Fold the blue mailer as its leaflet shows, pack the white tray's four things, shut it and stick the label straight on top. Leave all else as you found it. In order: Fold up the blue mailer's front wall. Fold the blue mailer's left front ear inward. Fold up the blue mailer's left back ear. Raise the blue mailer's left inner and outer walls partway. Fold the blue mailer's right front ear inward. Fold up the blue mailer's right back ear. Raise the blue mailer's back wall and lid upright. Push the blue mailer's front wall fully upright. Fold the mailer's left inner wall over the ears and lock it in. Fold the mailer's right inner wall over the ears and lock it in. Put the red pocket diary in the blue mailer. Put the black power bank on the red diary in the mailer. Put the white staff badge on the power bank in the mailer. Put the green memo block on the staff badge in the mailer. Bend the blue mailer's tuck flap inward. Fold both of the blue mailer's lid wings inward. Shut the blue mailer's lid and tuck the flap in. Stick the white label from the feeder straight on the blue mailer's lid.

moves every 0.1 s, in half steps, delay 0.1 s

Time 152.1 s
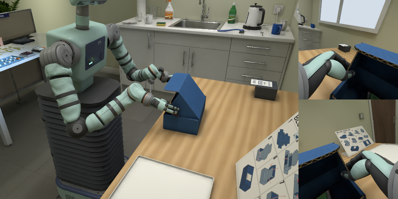C529 R529636478587545522530489405004t514528604i517547607m503544606e424645457 L548636534555545430418511444003t514468604i516451607m503454606e473648611

Rt500499500m500501500
Rt500499500i499501500m500502500
R502502502t500499500i499502500m500503500
Rt500499500i500504501m500504500
Rt499493499i500511499m500511499
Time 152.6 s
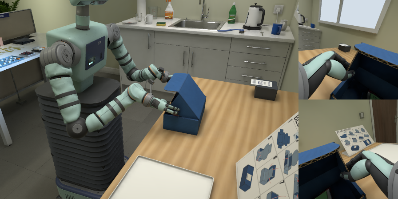C529 R530636479586545524531490406011t514524605i517549607m503547606e424645457 L549636534555545430418511444003t514468603i516451607m503454606e473648611

Rt499486499i500515496m500514499
Rt499490500i500518495m500512500
Rt499497500i501508498
Rt499503500i501500501
Ri500495502 Lt501489497m501507497
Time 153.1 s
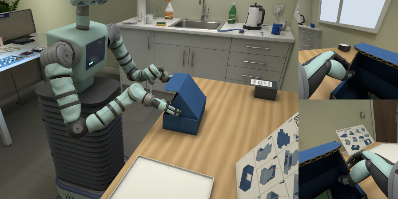C529 R530637479586546524532490406035t513515604i518565604m503561605e424645457 L549636533554546430418511444002t515468603i516451607m503455606e473648611

Ri500496501
hold
hold
hold
hold
